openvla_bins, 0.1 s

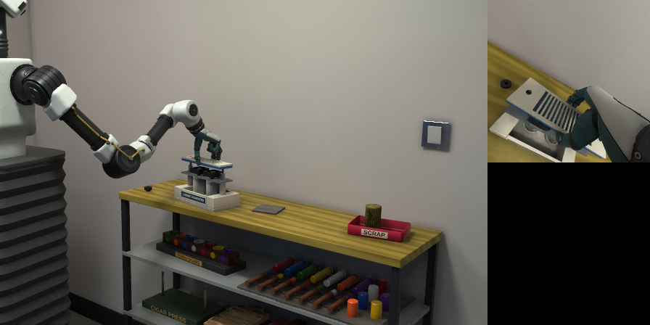R -139 -6 2174, -1 98 20, 74 -13 66, 55, tips 15 12 124, 24 82 126, 6 82 125, -10 43 56, -22 42 51. Base. Camera 567, 2 -98 -19

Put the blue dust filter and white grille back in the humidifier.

128 132 128 128 128 128 108 128 128 128 128 128 128 128 128 128 128 128 128 128 128 128 128 128 128
